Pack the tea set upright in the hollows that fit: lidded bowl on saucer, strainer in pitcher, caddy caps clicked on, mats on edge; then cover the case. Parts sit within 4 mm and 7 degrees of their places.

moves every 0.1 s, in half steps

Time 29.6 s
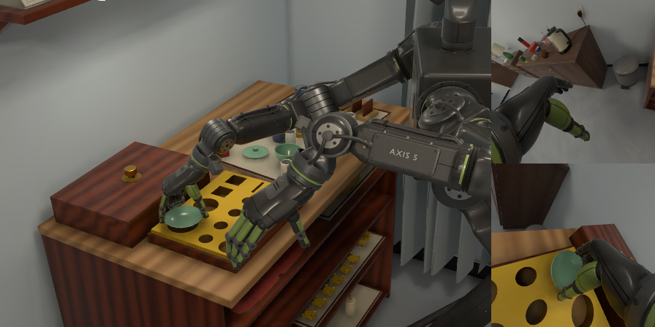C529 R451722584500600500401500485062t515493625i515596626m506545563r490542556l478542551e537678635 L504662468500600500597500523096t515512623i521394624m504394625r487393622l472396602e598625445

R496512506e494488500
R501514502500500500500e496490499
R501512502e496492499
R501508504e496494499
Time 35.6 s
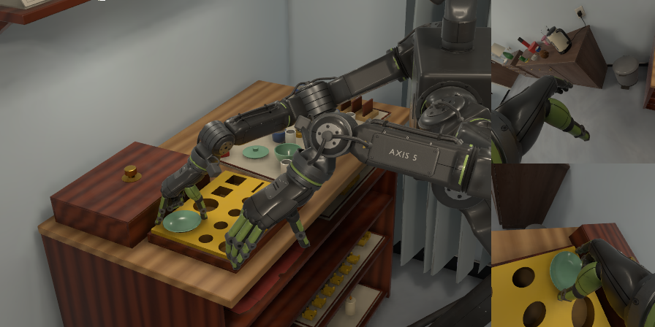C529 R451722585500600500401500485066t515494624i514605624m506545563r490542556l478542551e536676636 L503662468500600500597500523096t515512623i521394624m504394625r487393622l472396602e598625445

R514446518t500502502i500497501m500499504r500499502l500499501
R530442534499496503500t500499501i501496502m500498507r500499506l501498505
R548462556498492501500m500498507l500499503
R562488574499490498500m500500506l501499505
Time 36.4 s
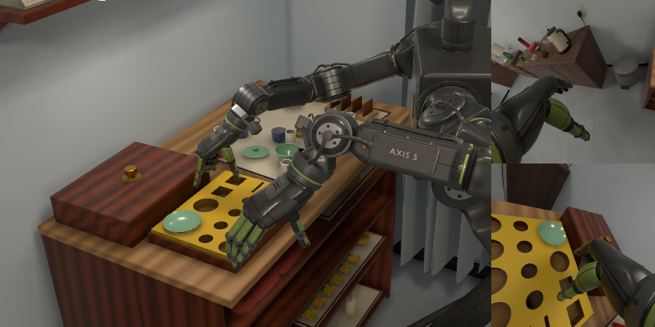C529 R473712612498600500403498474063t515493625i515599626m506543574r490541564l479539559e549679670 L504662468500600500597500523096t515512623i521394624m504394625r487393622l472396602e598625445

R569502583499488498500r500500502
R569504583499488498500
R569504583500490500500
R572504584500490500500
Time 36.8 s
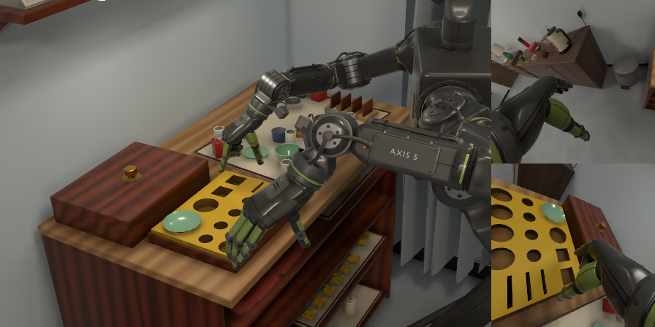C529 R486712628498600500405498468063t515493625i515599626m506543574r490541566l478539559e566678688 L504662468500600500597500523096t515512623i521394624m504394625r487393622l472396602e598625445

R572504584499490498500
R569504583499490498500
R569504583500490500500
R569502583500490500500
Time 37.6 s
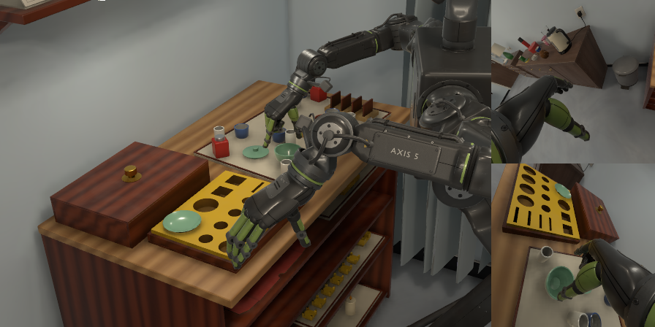C529 R516713663498600500411498454063t515493625i515599626m506543574r490541566l478539559e603658708 L504662468500600500597500523096t515512623i521394624m504394625r487393622l472396602e598625445

R524516528
R511522515
R504516507
hold
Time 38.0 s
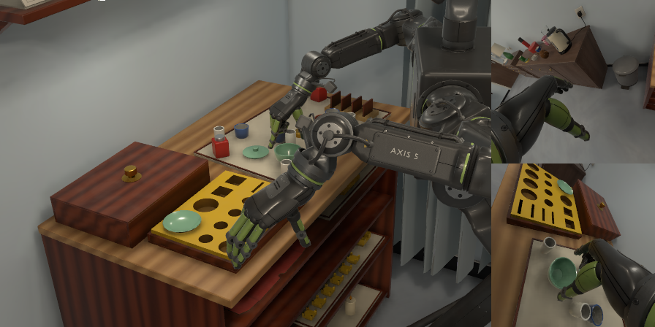C529 R518716665499600499412499453063t515493625i515599626m506543574r490541566l478539559e607655709 L504662468500600500597500523096t515512623i521394624m504394625r487393622l472396602e598625445

hold
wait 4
R499504498
hold
hold
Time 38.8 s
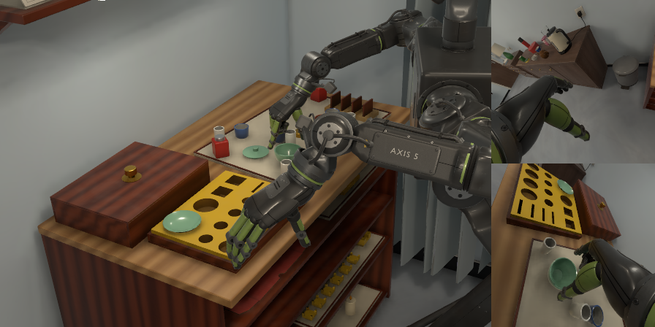C529 R518716665499600500412499453063t515493625i515599626m506543574r490541566l478539559e606656709 L504662468500600500597500523096t515512623i521394624m504394625r487393622l472396602e598625445

hold
R498514501500498500500
R497528499
R499534498
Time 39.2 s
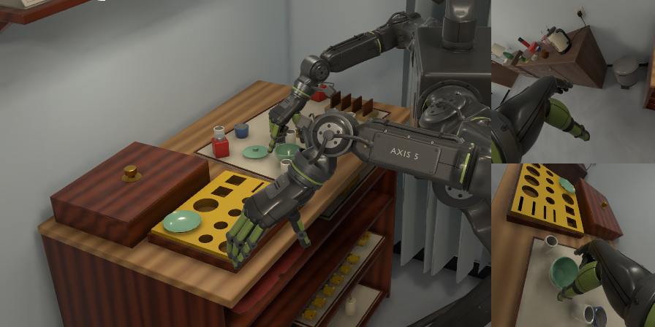C529 R518720665499600500412499452063t515493625i515599626m506543574r490541566l478539559e606657708 L504662468500600500597500523096t515512623i521394624m504394625r487393622l472396602e598625445

R500532500t500504500i500498500
R500528500i500498500
R500520500t500504499i500500499
R500510500t500503500
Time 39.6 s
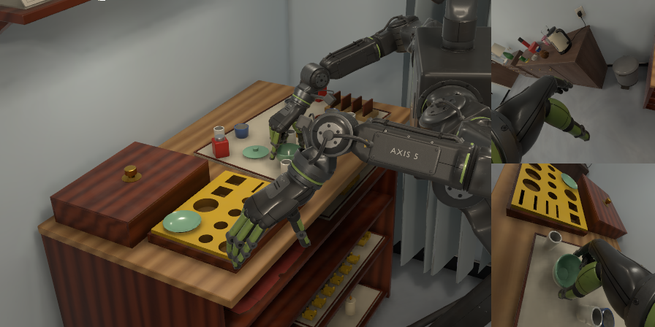C529 R518724665499600499412499452056t515497624i515593627m506543574r490541566l478539559e605659708 L504662468500600500597500523096t515512623i521394624m504394625r487393622l472396602e598625445

Rt500499500i500504498
Rt500507501i500501500m500500499r500500499
Rt500516501i500493501m500500497r500500497l501500498
Rt501523501i501486502
Rt501517500i501485501m500500497r500500497l501500497
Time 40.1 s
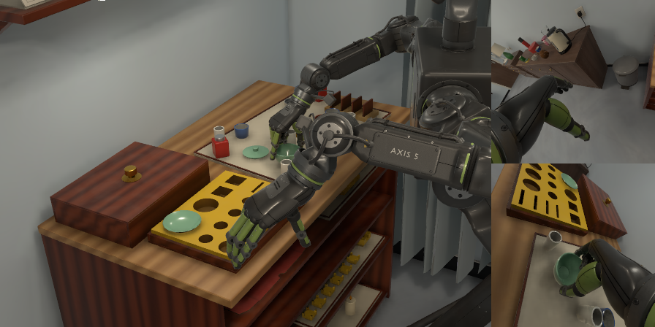C529 R518724665499600499412499452049t515503625i515592627m506543572r490541564l479539558e605659708 L504662468500600500597500523096t515512623i521394624m504394625r487393622l472396602e598625445

R500504500t501516500i501483501m500500497r500500497
Rt500516500m500500497r500500497l501500498
Rm500500497r500500497l500500498
Rt500517500i500486501m500500497r500500497l500500498
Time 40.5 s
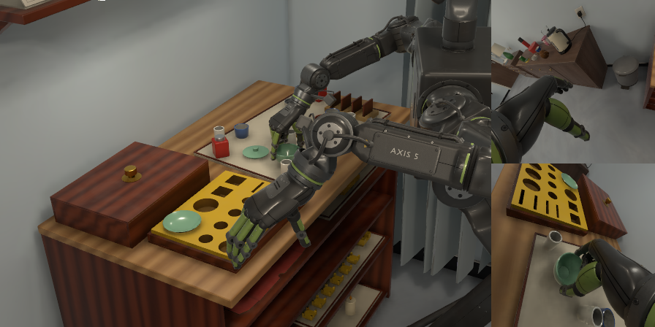C529 R518724665499600499412499452047t515504625i516590628m506543568r490540560l479539555e605659708 L504662468500600500597500523096t515512623i521394624m504394625r487393622l472396602e598625445

R501504502
R503504503m500500497r500501498l500501498
hold
hold
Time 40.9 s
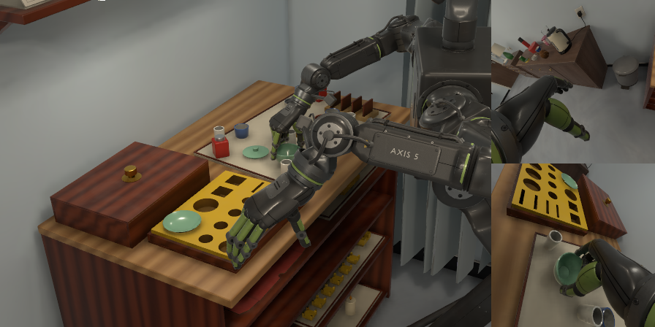C529 R518725665499600499412498452047t515505625i515591627m506544564r490541557l479540552e605659708 L504662468500600500597500523096t515512623i521394624m504394625r487393622l472396602e598625445

Rt501516500m500501498r499501499l500501499
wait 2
R500482500m500501500r500501499l500501499
R497460499
R484438484
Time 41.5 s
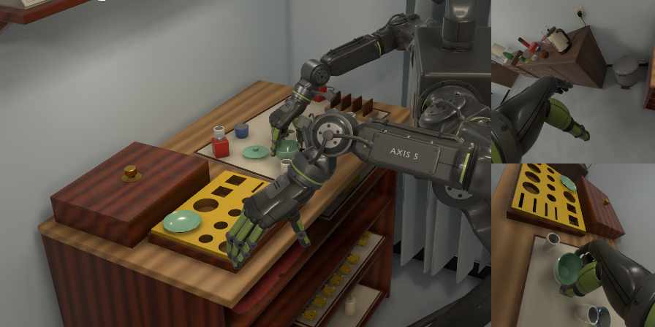C529 R518720665499600500412499452048t515505625i515591627m506545563r490542556l478542551e606658708 L504662468500600500597500523096t515512623i521394624m504394625r487393622l472396602e598625445

R472428465e470500499
R454446443500504500500e440522490
R438474428499506498500
R431492419499506498500
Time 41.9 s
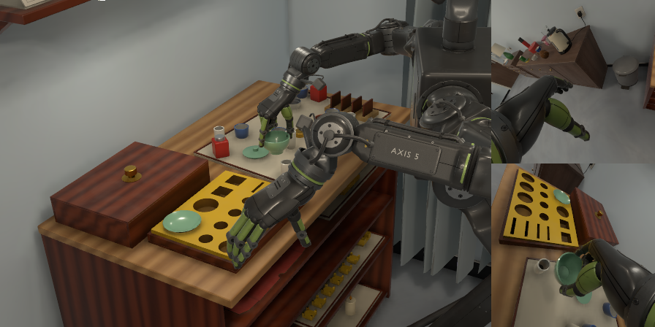C529 R508709653499600499411499454048t515505625i515591627m506545563r490543556l478542551e593663706 L504662468500600500597500523096t515512623i521394624m504394625r487393622l472396602e598625445

R431498417500506500500
R433500417501506502500
R435502418501504502500
R435502418501504502500
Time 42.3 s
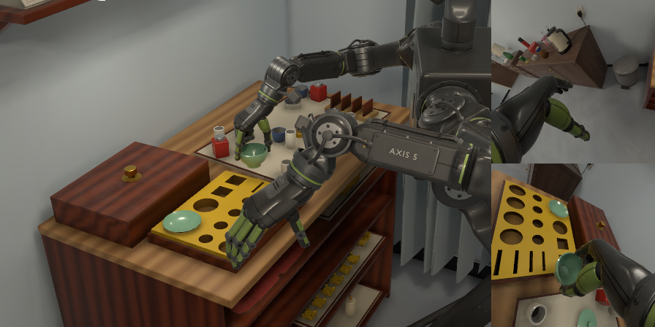C529 R493709635500600500409500458048t515505625i515591627m506545563r490543556l478542551e572673694 L504662468500600500597500523096t515512623i521394624m504394625r487393622l472396602e598625445

R433502419500506500500
R433502419500506500500
R436500420501504502500
R436500420501504502500
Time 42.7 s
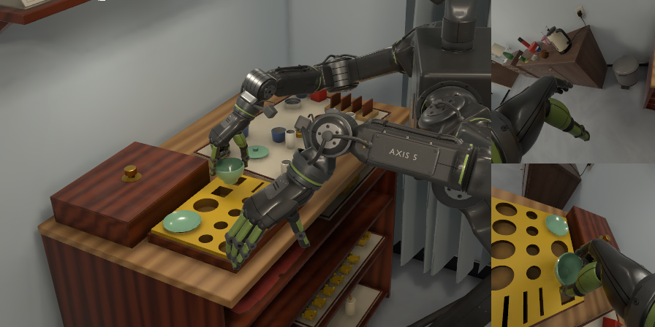C529 R479709619500600500408500461048t515505625i515591627m506545563r490543556l478542551e554677678 L503662468500600500597500523096t515512623i521394624m504394625r487393622l472396602e598625445

R436500420499506503500
R435502418499506503500e438484415
R434502421501506502500
R438500426501504502500
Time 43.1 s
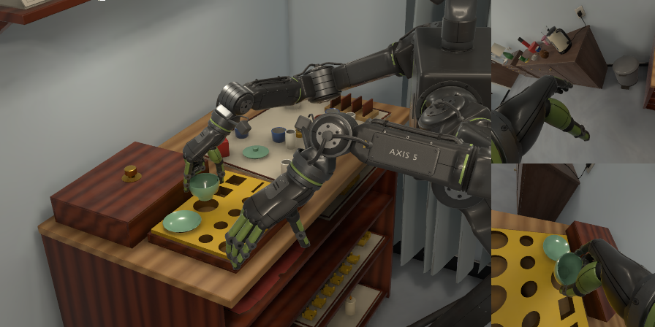C529 R463709598500600500406500466048t515505625i515591627m506545563r490543556l478542551e541674658 L504662468500600500597500523096t515512623i521394624m504394625r487393622l472396602e598625445

R444502432499504503500
R455508445499504503500
R468514460
R482520478501502502500
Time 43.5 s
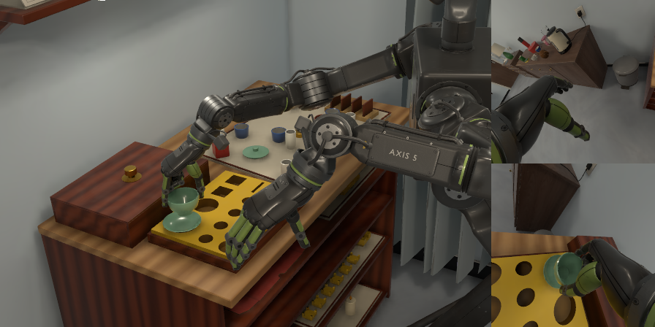C529 R452710585500600500405500468048t515505625i515591627m506545563r490543556l478542551e534671641 L503662468500600500597500523096t515512623i521394624m504394625r487393622l472396602e598625445

R494524494
hold
R501506504499500503500
hold
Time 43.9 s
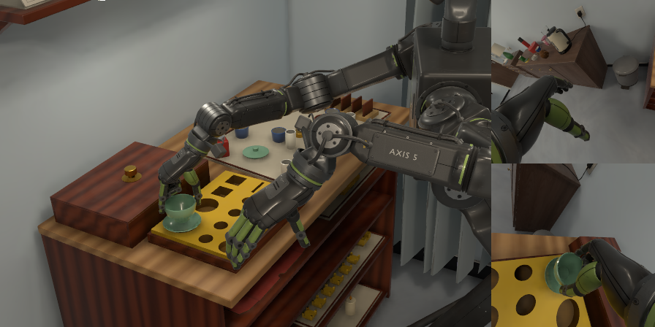C529 R451713584499600500405499468048t515505625i515591627m506545563r490543556l478542551e534672639 L504662468500600500597500523096t515512623i521394624m504394625r487393622l472396602e598625445

hold
hold
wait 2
R503498503
hold
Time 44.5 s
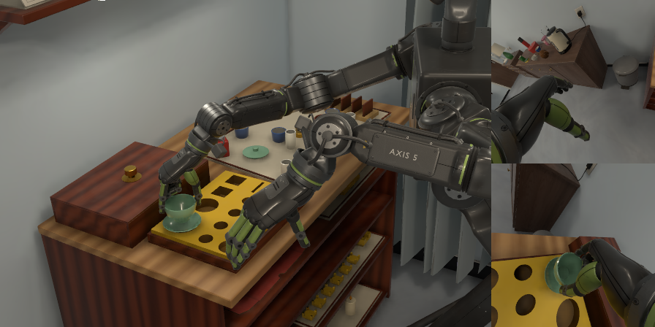C529 R451713584499600500405499468048t515505625i515591627m506545563r490543556l478542551e534672640 L504662468500600500597500523096t515512623i521394624m504394625r487393622l472396602e598625445

hold
hold
R505502503501500502500
R506504504501500504500
R506508504
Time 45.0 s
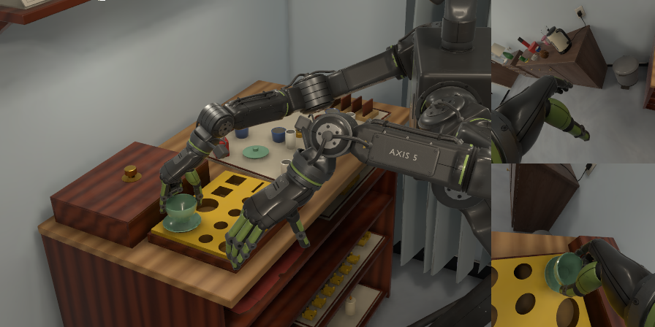C529 R451713585497600501405497468048t515505625i515591627m506545563r490543556l478542551e535672641 L504662468500600500597500523096t515512623i521394624m504394625r487393622l472396602e598625445

R503510503499500503500
R503514501
R503516501
R503516501
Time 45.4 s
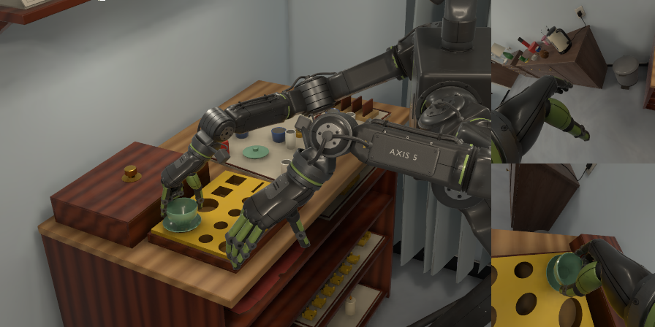C529 R451717585496600500405497468048t515505625i515591627m506545563r490543556l478542551e536674641 L504662468500600500597500523096t515512623i521394624m504394625r487393622l472396602e598625445

R503516501
hold
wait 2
R501502502t500508500i500492501
Rt500499500i500499500
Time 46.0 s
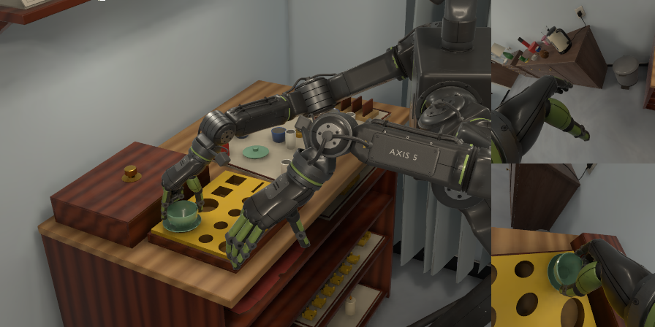C529 R451718585496600500405497468049t515504625i515591627m506545563r490543556l478542551e536675641 L504662468500600500597500523096t515512623i521394624m504394625r487393622l472396602e598625445

Rt500498500i500502500
Rt500497500i500504499
Rt500497500
hold
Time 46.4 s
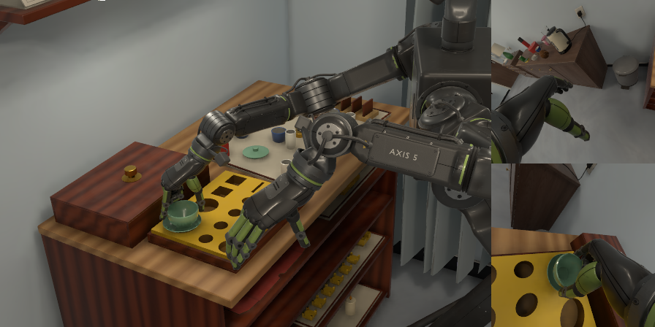C529 R451718585496600500405496468055t515499625i515593627m506545563r490543556l478542551e536675641 L504662468500600500597500523096t515512623i521394624m504394625r487393622l472396602e598625445

hold
R503502501i500503499
Rt500501501i500504499
Ri500505499
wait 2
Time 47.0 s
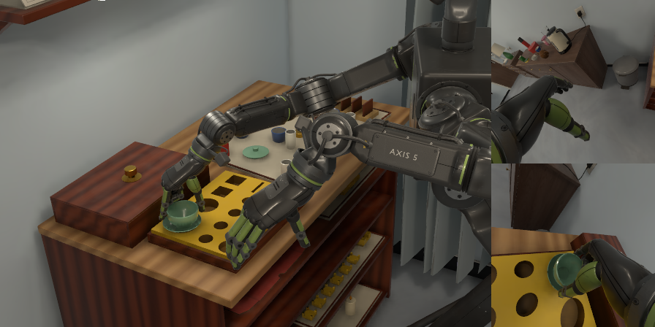C529 R451718585496600500405497468057t515499626i515596627m506545563r490543556l478542551e536675641 L504662468500600500597500523096t515512623i521394624m504394625r487393622l472396602e598625445

R503490501i500497501
R503468503i500495501
R508454518t500506499i500494499m500498511r500498510l501497509
R521452544i500496498e500480551
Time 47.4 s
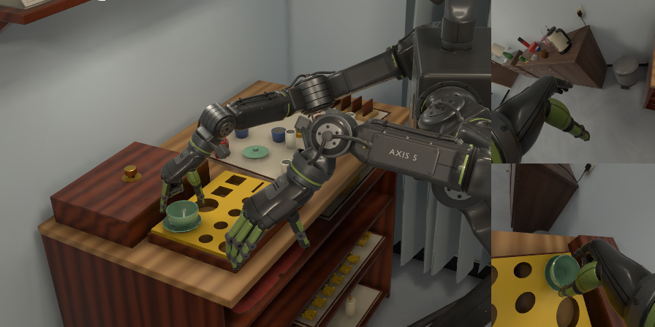C529 R452714585496600500405496468054t515500626i515593627m506545563r490542556l478542551e536673643 L503662468500600500597500523096t515512623i521394624m504394625r487393622l472396602e598625445

R531464570t500506498i500496498
R540484590499500498500t500508499i500491499
R546498601t500510500i500488500
R548504602t500512500i500487500
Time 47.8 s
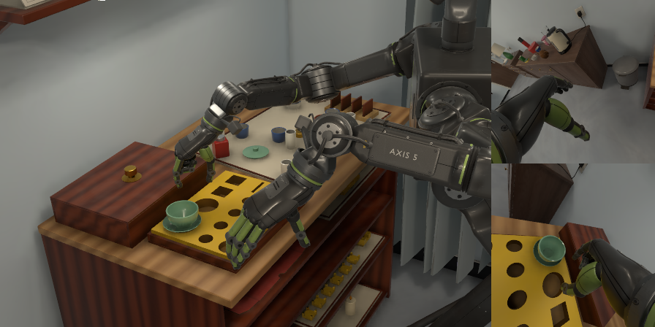C529 R460707604497600500405497469036t515511624i515581625m506543574r490541566l479539560e542674662 L504662468500600500597500523096t515512623i521394624m504394625r487393622l472396602e598625445

R546502601t500510500i500488500
R546502601t500509500i500495500
R546502603t500501500i500496500e557488578
R546502603499500498500t500502500
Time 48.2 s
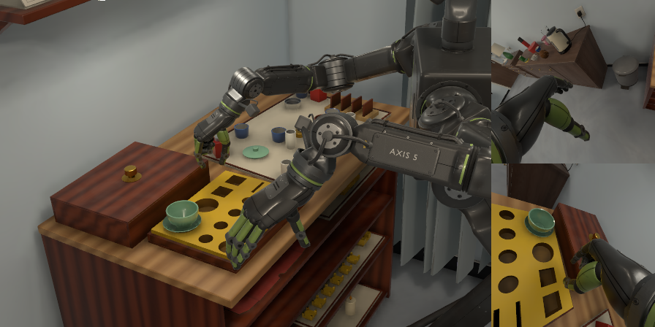C529 R470707627497600500405497468020t515522624i515571625m506543574r490541566l479539560e555675680 L504662468500600500597500523096t515512623i521394624m504394625r487393622l472396602e598625445

R546502603
R546504603t501509498i501492498m500500499r500500499l500500498
R546502601499500498500t500503499i500497499m500500501r500499500l500500499
R548502600t500508498i500492498m500500498r500500498l500500498
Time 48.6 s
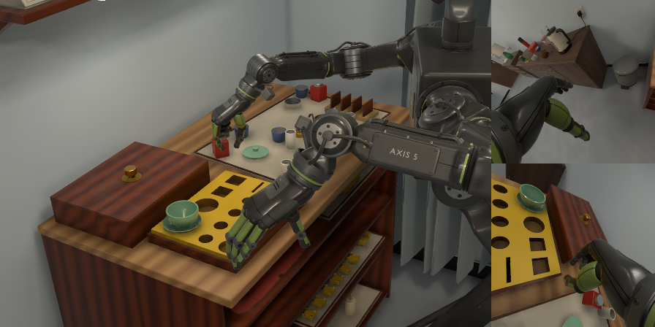C529 R480708649498600500405498469012t516527623i516565624m506543573r490540565l479539559e570672693 L504662468500600500597500523096t515512623i521394624m504394625r487393622l472396602e598625445

R546502601t499500501i499501501m500500501r500500501l500500501
R546502603t500505500i500496500m500500498r500500499l500500499
R545506599t500495501i500506501m500500502r500500501l500500501
R543516591t500495501i500505501r500500501
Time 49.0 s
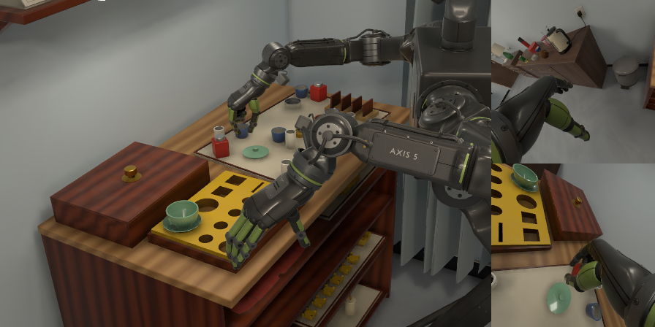C529 R490708671498600500405498468009t515529624i516564625m507543573r490540565l478539558e585667702 L504662468500600500597500523096t515512623i521394624m504394625r487393622l472396602e598625445

R532530572499500498500
R521544546
R512546523
R505540509e504500501
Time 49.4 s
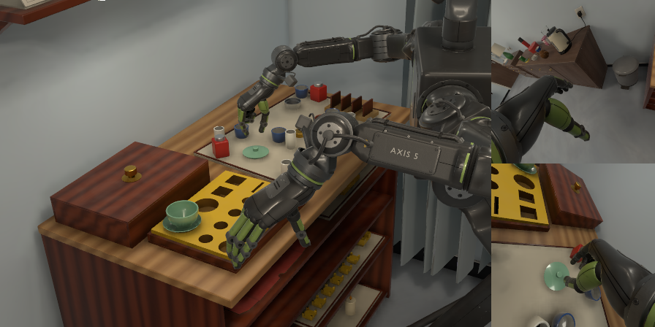C529 R495716682499600500405499468016t515524625i516569626m507543575r490540566l478539559e592666704 L504662468500600500597500523096t515512623i521394624m504394625r487393622l472396602e598625445

R501526502
hold
R502504499
hold
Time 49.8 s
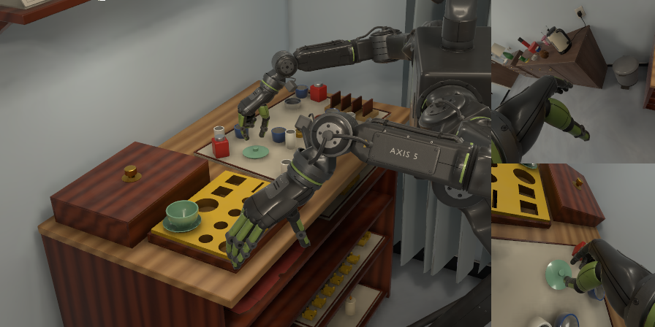C529 R495719683499600500405499468017t515524625i516569626m507543575r490540566l478539559e591666704 L504662468500600500597500523096t515512623i521394624m504394625r487393622l472396602e598625445

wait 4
R500504500
hold
hold
hold
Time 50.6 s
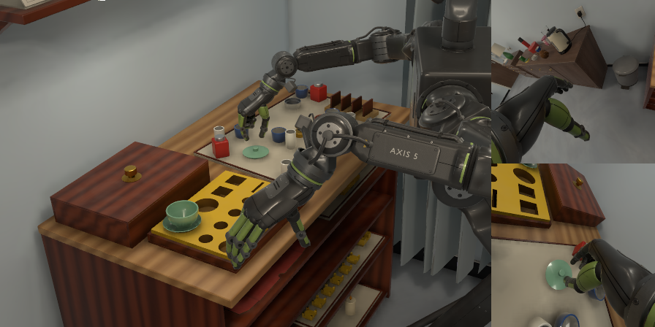C529 R495719683499600500405499468017t515524625i516569626m507543575r490540566l478539559e591666704 L504662468500600500597500523096t515512623i521394624m504394625r487393622l472396602e598625445

R502518499
R501532497
R499538498
R500536500503498501500
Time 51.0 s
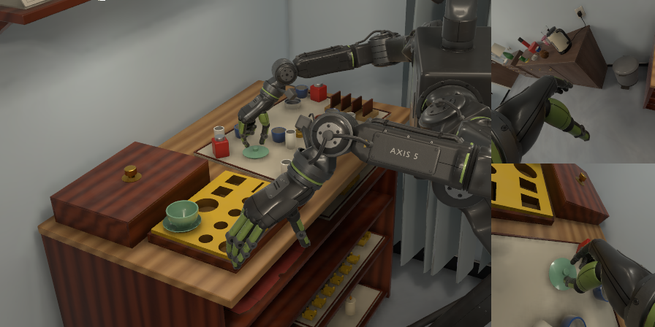C529 R495726682499600500405499468017t515524625i516569626m507543575r490540566l478539559e591668703 L504662468500600500597500523096t515512623i521394624m504394625r487393622l472396602e598625445

R500532500
R500522500
R500512500
hold
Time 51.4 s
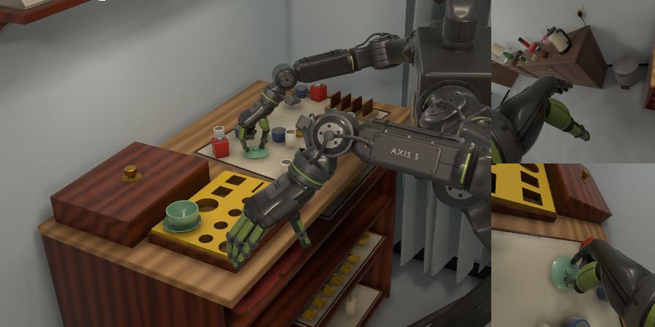C529 R494728682498600501405499468017t515524625i516569626m507543575r490540566l478539559e590670703 L504662468500600500597500523096t515512623i521394624m504394625r487393622l472396602e598625445

Rt500501500
Rt500506500i499495500
hold
Ri500494500
Rt500507500i501494500
